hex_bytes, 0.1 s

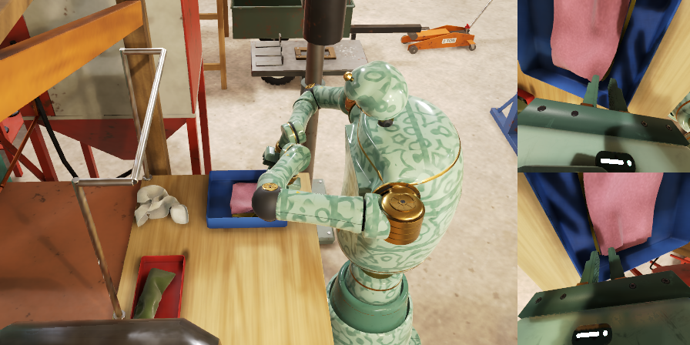R 40 1183 1293, -33 94 -1, -94 -33 -1, 18. L 39 1178 1170, -33 94 0, 94 33 0, 18. Base. Camera 1235, 0 66 75, 100 0 0

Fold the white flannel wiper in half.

7FE7FD7BE856802800CFC8018067C17A9801802CEB800800800
